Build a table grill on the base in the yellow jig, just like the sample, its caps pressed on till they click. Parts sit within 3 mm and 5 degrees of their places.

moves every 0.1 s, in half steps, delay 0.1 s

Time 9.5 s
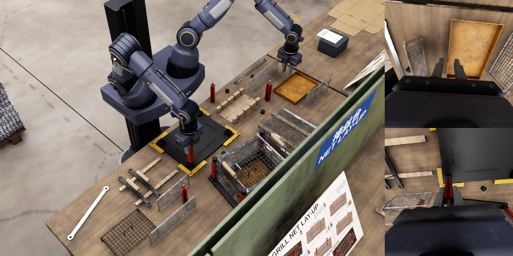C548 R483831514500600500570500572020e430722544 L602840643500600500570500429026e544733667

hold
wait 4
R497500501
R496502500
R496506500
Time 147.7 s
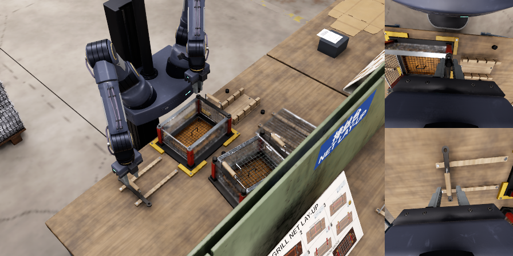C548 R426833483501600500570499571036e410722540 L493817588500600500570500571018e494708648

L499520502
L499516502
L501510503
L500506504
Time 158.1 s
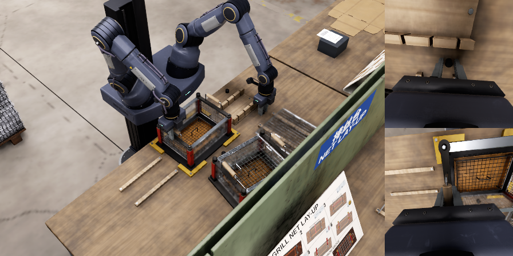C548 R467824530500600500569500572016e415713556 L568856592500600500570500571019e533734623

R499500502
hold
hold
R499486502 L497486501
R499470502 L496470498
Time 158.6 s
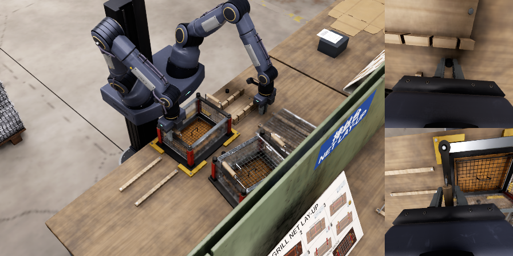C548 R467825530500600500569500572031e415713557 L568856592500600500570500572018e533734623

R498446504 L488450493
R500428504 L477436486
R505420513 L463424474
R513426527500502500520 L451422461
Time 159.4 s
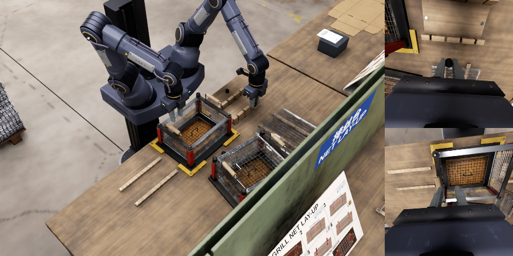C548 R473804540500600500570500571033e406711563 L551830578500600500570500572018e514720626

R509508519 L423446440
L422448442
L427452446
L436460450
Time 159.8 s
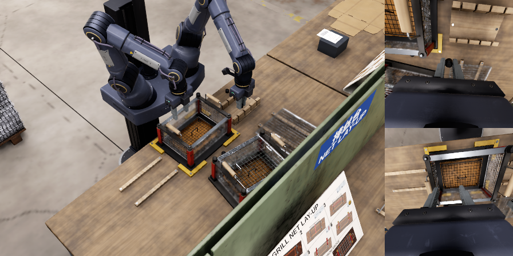C548 R475805543500600500570500571051e407711563 L535818565500600500570500572018e504718624

L449474462
L463488474
L481500488
L493504495
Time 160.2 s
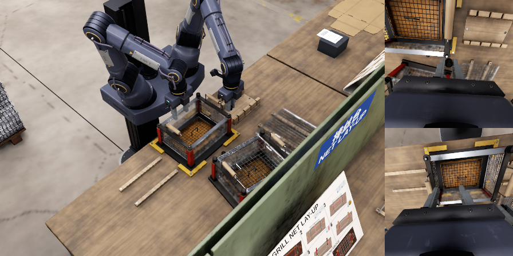C548 R474805543500600500570500571051e407711563 L525814557500600500570500572018e501718622

L500504500
R498498504
hold
hold
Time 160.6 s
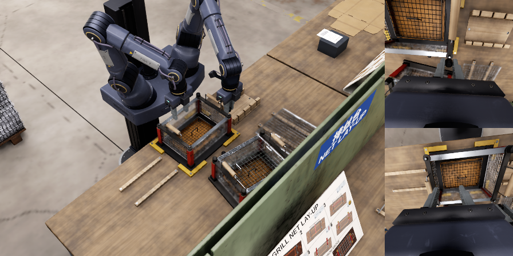C548 R474805543500600500570500571051e407711563 L525815557500600500570500572018e501718621

hold
hold
hold
L500498504
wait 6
L499502502
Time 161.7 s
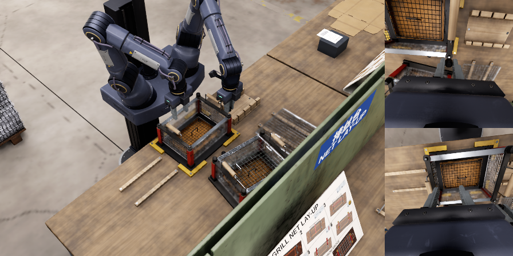C548 R474805543500600500570500571051e407711563 L525814557500600500570500572018e501718622

L499508502
L498516504498500499500
L498524504
L499524502
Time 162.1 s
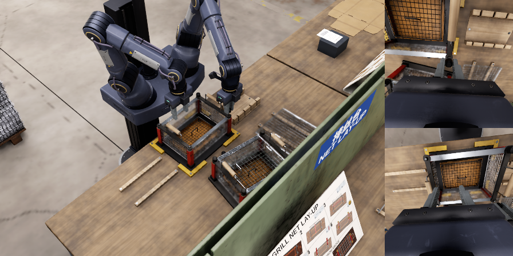C548 R474805543500600500570500571051e407711563 L525818557500600500570500572018e501719621

L499520502
L499514502
L499508502
L499506502
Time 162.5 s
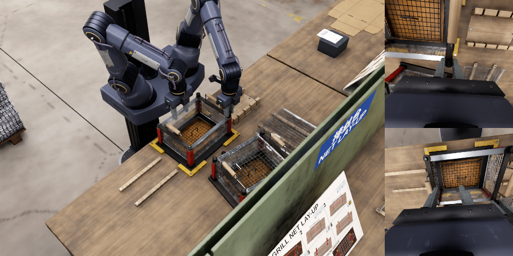C548 R474805544500600500570500571051e407711563 L525821557500600500570500572018e501720619

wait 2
L499498502
L499490502
L499478502
L498468504
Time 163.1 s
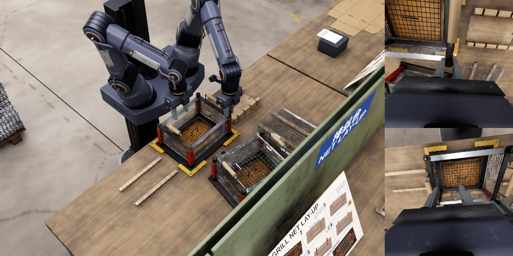C548 R474805543500600500570500571051e407711563 L525820557500600500570500572018e501719620

L498470504
L499480502
L500490500
hold
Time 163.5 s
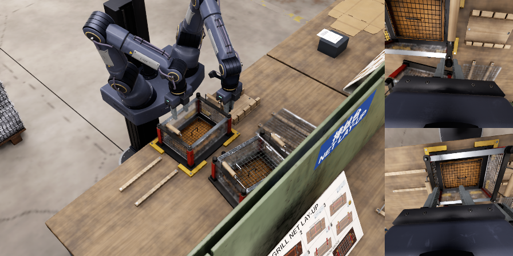C548 R474805543500600500570500571051e407711563 L525815557500600499570500572018e501718622

hold
hold
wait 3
L498502504
L500506504
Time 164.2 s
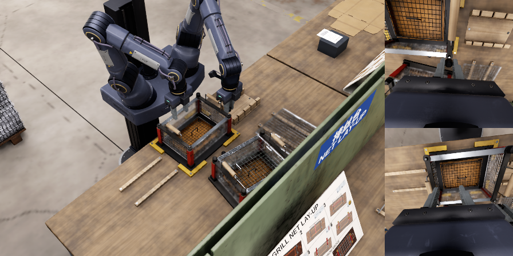C548 R474805543500600500570500571051e407711563 L525815557500600500570500572018e501718622

L501516503
L499522502
L499524502
L499520502
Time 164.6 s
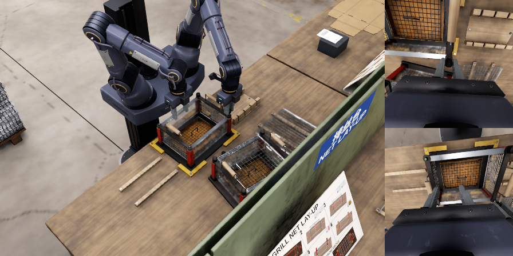C548 R474805543500600500570500571051e407711563 L525818557500600500570500572018e501719621

L499514502
L499508502
hold
hold
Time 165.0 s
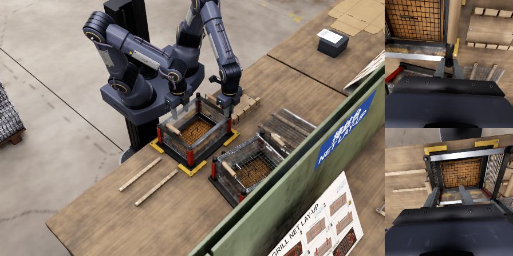C548 R474805543500600500570500571051e407711563 L525822557500600500570500572018e502720619

hold
L498498504500498500510
L499500502500498500508
L499500502
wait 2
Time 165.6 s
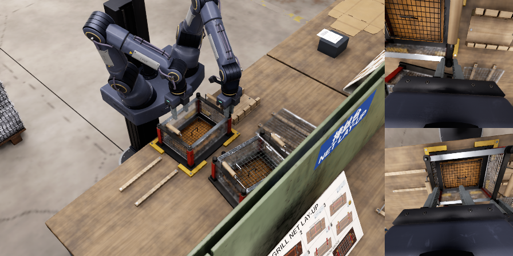C548 R474805543500600500570500571051e407711563 L525822557500600500569500572026e502720619

hold
L499496502
L499492502
L499486502
L499482502
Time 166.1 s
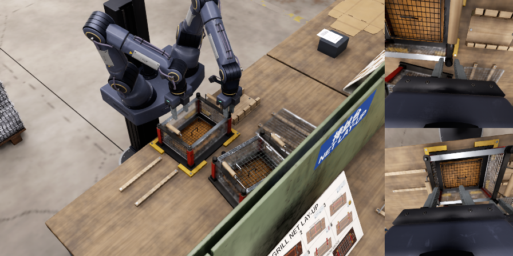C548 R474805543500600500570500571051e407711563 L525821557500600500569500572026e501719620

L499482502
L499486502
L499490502
hold
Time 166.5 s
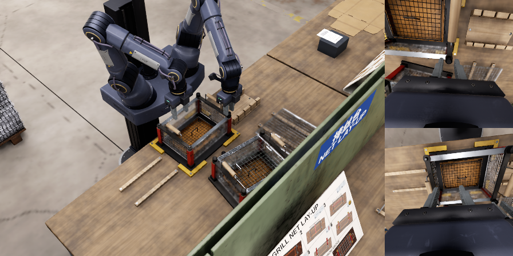C548 R474805543500600500570500571051e407711563 L525818557500600500569500572026e501719621

hold
L501498503500500500481
hold
hold
hold
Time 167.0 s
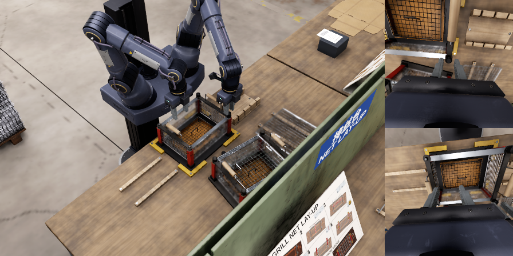C548 R474805543500600500570500571051e407711563 L525817557500600500569500572015e501719621

hold
hold
hold
L499502502
L499506502
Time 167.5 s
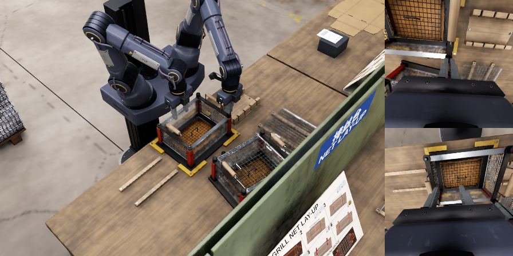C548 R474805543500600500570500571051e407711563 L525817557500600500569500572004e501719621

L499506502
L499506502
hold
hold
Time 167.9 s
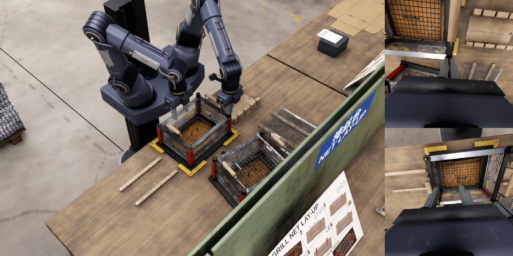C548 R474805543500600500570500571051e407711563 L525819557500600500569500572004e501719620

L499506502
L499510502
L499514502
L498518504
L498518504
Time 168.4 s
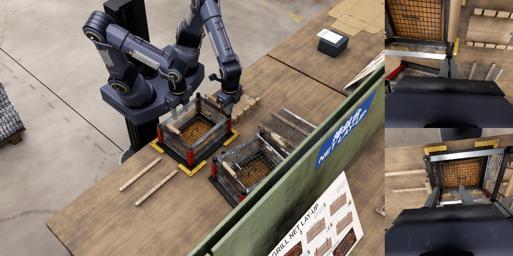C548 R474805544500600500570500571051e407711563 L525819557500600499569500572004e502719620

hold
hold
R504490500 L498492504
R514482497500500500490 L499464508
R534482492 L501432520
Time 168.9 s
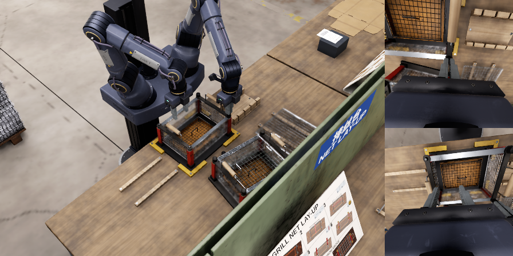C548 R475804543500600500570500571051e408711563 L525818557500600500569500572004e501718622

R553492487 L500418541500500500536
R576512479 L502440568
R593530473 L504468590
R596542472 L505500604
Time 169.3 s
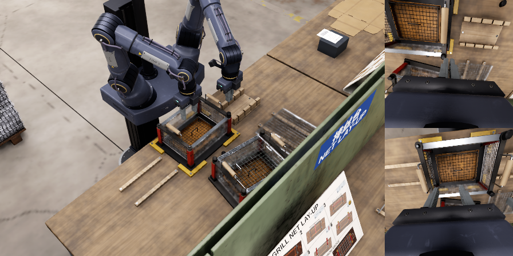C548 R489805539500600500570500571051e424713558 L525804568500600499569500572004e501712638

R596548472 L505520610
R589558474 L503532609
R582570475 L502534611
R564582481 L503534609
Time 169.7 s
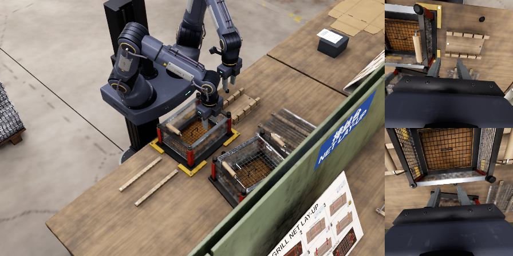C548 R509816533499600500570500571041e445722552 L526809591500600499569500572040e503709656

R549592486 L503534607
R532594490 L502540607
R518588492 L501548602
R508568497 L501562591
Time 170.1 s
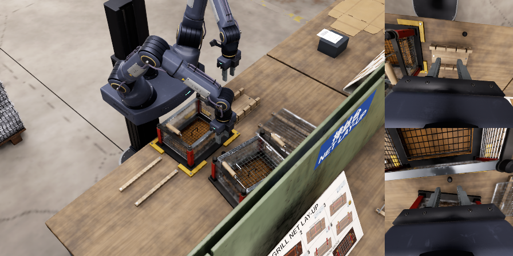C548 R518836530500600500570500571041e459732548 L527817614500600499569501572040e504710673

R500542500 L500574574
R498518499 L500586552
R498504499 L500590530e523500391
L499574517
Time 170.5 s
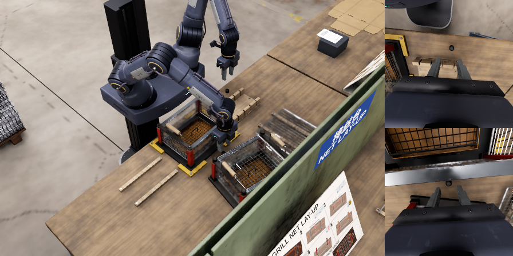C548 R519844530500600500570500571041e461735547 L528835628499600500569501572040e507710661

L500546506
L497522503
hold
hold
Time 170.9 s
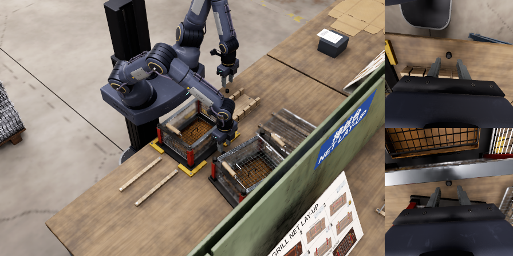C548 R519844530500600500570500571041e461735547 L528844630500600500569500572040e511712652

hold
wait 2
L499498497
hold
hold
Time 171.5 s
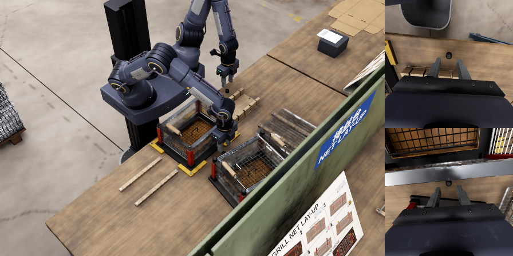C548 R519844530500600500570500571041e461735547 L528844629500600500569500572040e511712652

hold
R496510500
R496524500500498500500
R494544498
R496554498
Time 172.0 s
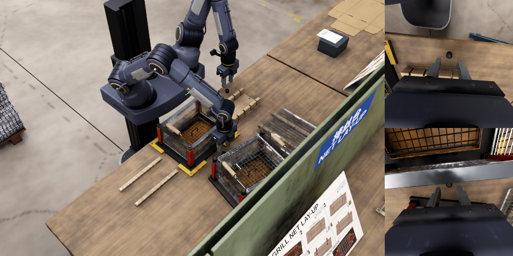C548 R519847530500600500569500572041e463738546 L528844629500600500569500572040e511712652

R496546500
R497526501
R497512501
hold
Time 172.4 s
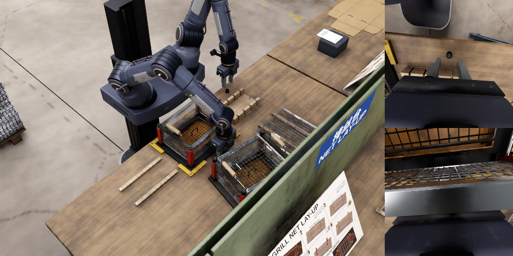C548 R518856529500600500569500572041e466741545 L528844629500600500569500572040e511712652

hold
R497498501500500500460
hold
hold
R500498500
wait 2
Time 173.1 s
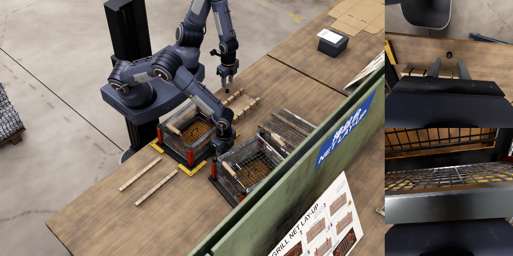C548 R518856529500600500569500572041e466741545 L528844629500600500569500572040e511712652

hold
hold
hold
hold
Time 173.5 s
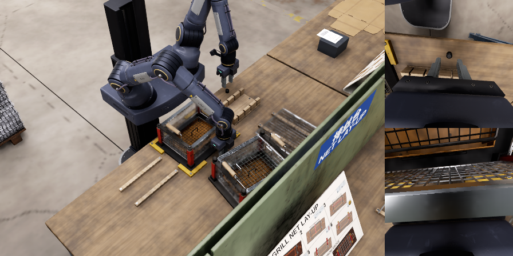C548 R518856529500600500569500572018e466741545 L528844629500600500569500572040e511712652

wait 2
R497486501
R497468501
R496440500
R492420499
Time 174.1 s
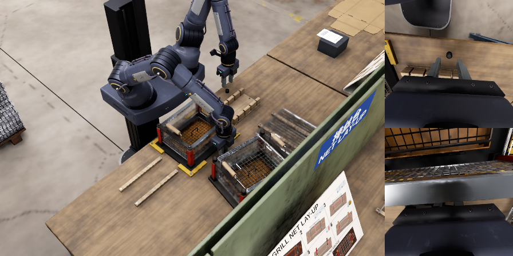C548 R518851529500600500569500572018e464740546 L528844629500600500569500572040e511712652

R481404494
R470398490
R453400483
R438414477499500502500
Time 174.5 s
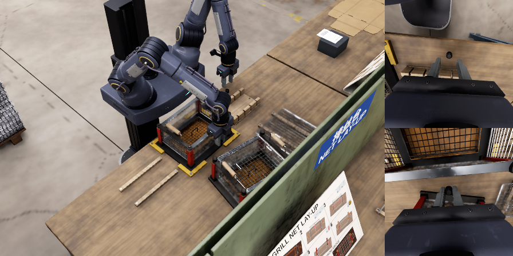C548 R512829527500600500569500572018e450727549 L528844629500600500569500572040e511712652

R424426469
R415442465
R411456464
R411464464
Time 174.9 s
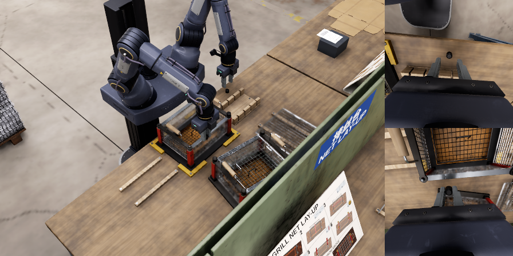C548 R495815519500600500569500572018e433719550 L528844629500600500569500572040e511712652

R428480470
R448496479
R472506489 L500500500
R488508497
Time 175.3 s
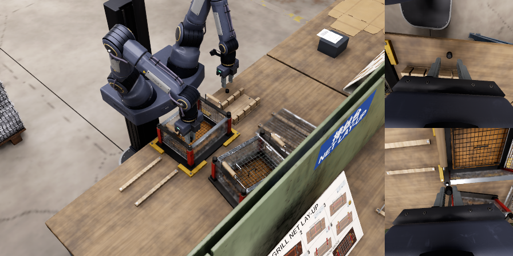C548 R483814514500600500569500572018e425717550 L528844629500600500569500572040e511712652

R497504501
hold
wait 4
R499502502
R500508500
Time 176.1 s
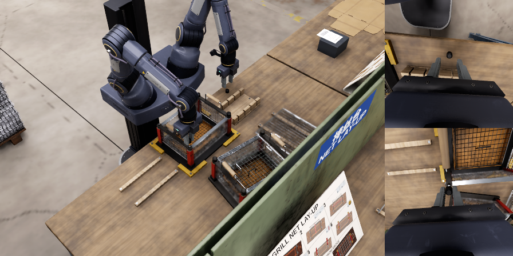C548 R483814514500600500569501572018e425717550 L528844629500600500569500572040e511712652

R500516500
R500522500
R499524502501502498500
R499522502
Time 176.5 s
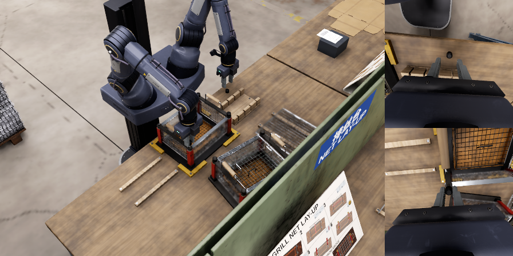C548 R484818514500600500569500572018e427718549 L528844629500600500569500572040e511712652

R499514502
R499508502
hold
hold
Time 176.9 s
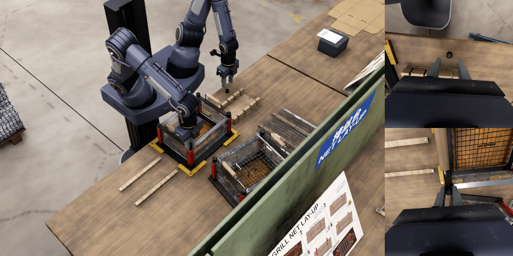C548 R484821514500600500570500571018e428719548 L528844629500600500569500572040e511712652

hold
R499498502500500500510
R499498502500500500508
hold
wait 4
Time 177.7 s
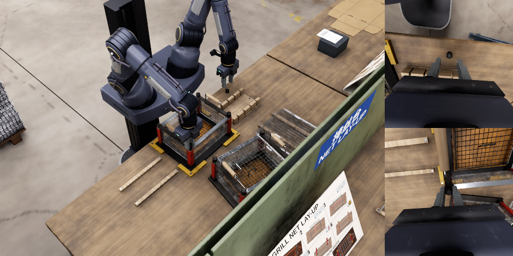C548 R484821514500600500570500571026e428719548 L528844629500600500569500572040e511712652

hold
R497496501 L499506502
R497492501 L499516502500502500500
R499488502 L500532504
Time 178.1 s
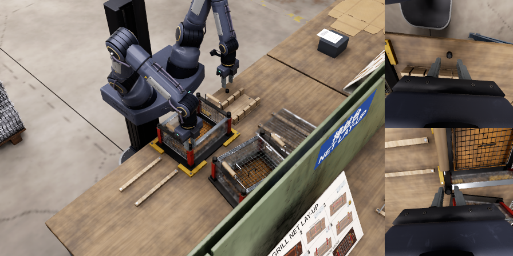C548 R483821514500600500570500571026e428718548 L528845629500600500569500572040e512713649

R499484502 L500550504
R500482500499500502500 L499552502
R500486500 L499538502
R497490501 L499520502
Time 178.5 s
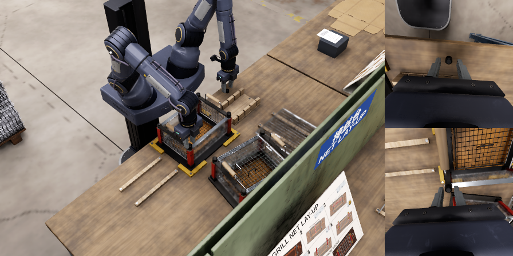C548 R484818514500600500570500571026e427718549 L528853629500600500570500572040e519718640

hold
L497500501
R499500502500500500481 L497498501501500498460
hold
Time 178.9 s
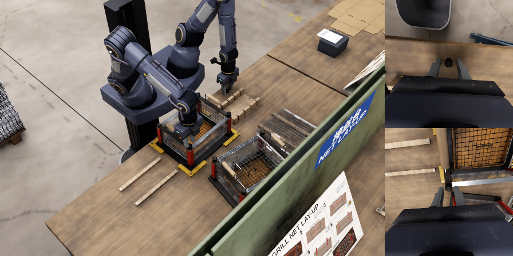C548 R484817514499600500570501571026e427718549 L528856629500600500570500572040e521720636

hold
L499500502
hold
hold
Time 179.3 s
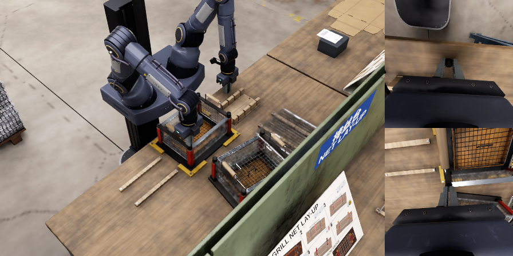C548 R484817514499600500570500571003e427718549 L528856629501600500570499572018e521720636

hold
R499500502
R499504502
R497506501
R497506501
hold
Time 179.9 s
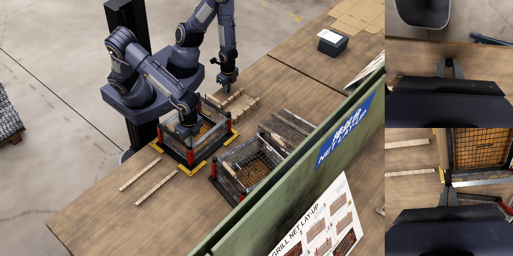C548 R484818514499600500570501571003e427718549 L528856629500600500570499572018e521720636

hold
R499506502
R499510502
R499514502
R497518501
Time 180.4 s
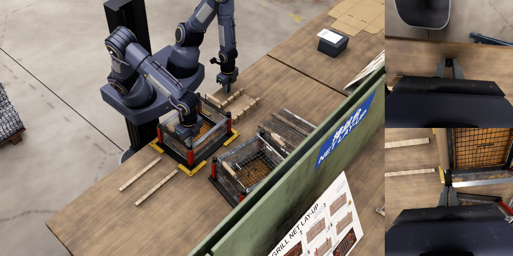C548 R484819514500600499570501571003e428718549 L528856629501600500570499572018e521720636

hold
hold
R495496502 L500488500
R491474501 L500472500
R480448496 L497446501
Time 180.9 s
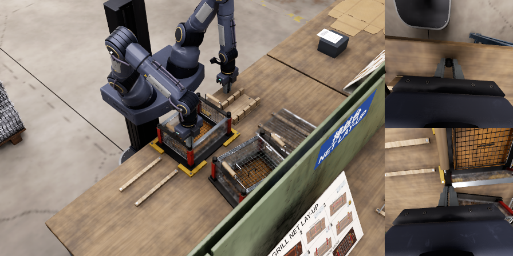C548 R483818514499600500570501571003e426718549 L528855629500600501570499572018e519718639

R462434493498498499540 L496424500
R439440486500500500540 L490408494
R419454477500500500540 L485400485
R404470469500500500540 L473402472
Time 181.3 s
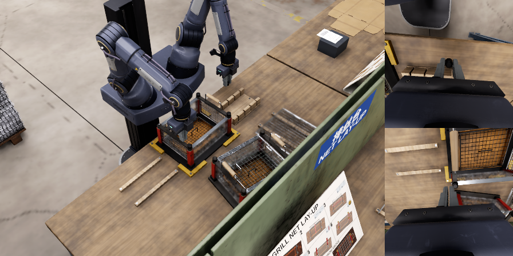C548 R474806511500600500570500571003e414714554 L527838628501600500570500572019e505710662

R394482467500500500540 L462410461
R394490467500500500540 L450428449
R390490468500500500540 L440442436499500502500
R388490467499500502540 L431456426
